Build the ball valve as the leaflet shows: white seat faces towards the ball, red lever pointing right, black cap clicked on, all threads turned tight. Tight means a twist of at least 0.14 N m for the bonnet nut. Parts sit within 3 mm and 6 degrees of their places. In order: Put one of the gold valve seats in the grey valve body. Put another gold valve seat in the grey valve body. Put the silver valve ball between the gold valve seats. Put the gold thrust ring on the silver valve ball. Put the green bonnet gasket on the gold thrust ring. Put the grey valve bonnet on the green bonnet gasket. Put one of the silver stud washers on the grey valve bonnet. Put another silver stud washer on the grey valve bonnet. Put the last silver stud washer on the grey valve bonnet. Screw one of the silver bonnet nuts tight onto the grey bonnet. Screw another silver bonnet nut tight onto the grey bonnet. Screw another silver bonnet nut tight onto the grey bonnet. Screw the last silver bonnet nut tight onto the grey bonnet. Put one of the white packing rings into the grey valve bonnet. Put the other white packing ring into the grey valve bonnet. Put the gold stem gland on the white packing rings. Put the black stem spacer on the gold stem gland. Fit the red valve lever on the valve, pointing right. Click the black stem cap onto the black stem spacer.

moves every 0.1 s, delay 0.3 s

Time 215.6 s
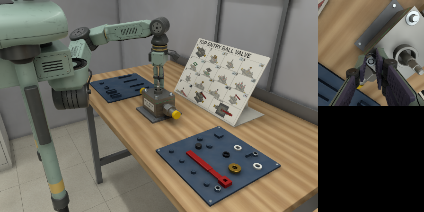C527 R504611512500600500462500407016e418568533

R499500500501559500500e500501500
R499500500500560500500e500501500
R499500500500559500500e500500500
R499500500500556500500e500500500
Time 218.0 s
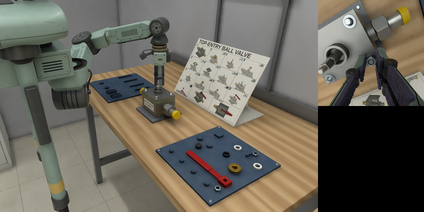C527 R504611512500600500493500600016e419573535

hold
hold
hold
R500492500500499500500
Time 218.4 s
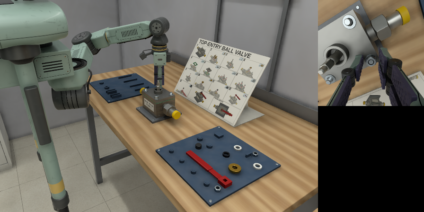C527 R504611512500600500494500600026e419573535

R501484498500497500500
R506483492500489500500
R512486485500479500500
R522491474500468500500
R532495462500458500500e533466488
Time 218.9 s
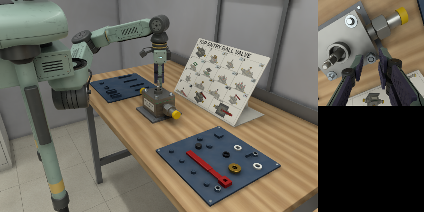C527 R504607512500600500492500600026e420571534

R538499455500454500500e543472487
R540502452500452499500e552486488
R540504451500452499500e555498489
R539505452500454499500e556502486
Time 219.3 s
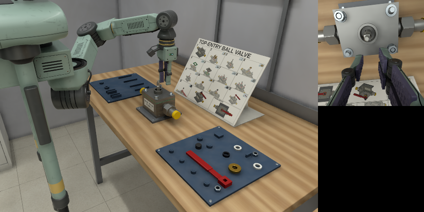C527 R513603501500600500449500586026e430560531

R540506452500455499500e555502482
R540507452499455499500e555505478
R540507452499454499500e552503473
R539508453500455499500e550507471
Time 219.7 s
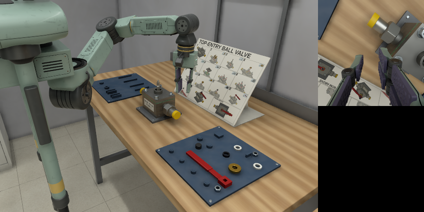C527 R530604480499600501405499532026e454556525

R540508451500454499500e549505466
R539509453500455499500e543501462
R540508454500455499500e542508460
R540510453500454499500e540510457
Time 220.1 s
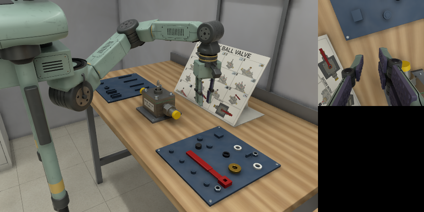C527 R548607459499600500406499465026e477558513

R539513453500454499500
R539514453500453499500
R535517458500456499500
R530521464500459498500
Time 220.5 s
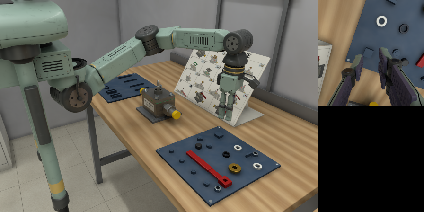C527 R565611439499600500449500414026e496561495

R521523476500469498500
R512522487500480499500
R505519496500491499500
R501515500500497499500
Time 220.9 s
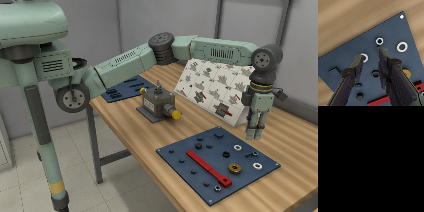C527 R580618420499600500513500401026e508564474

R500508500
R500503500
hold
hold
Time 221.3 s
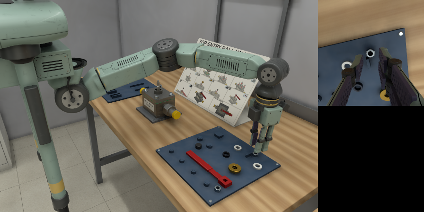C527 R583626417500600501532500405026e511567470

R502505502
R503510503
R502512502499500501500
R501511501
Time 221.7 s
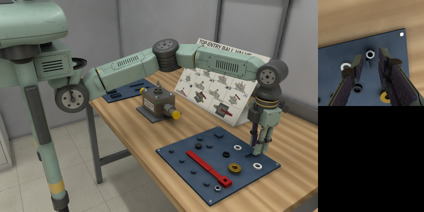C527 R583627417500600500531500405026e511568471

R500509500500500500500
R500506500
R500503500
hold
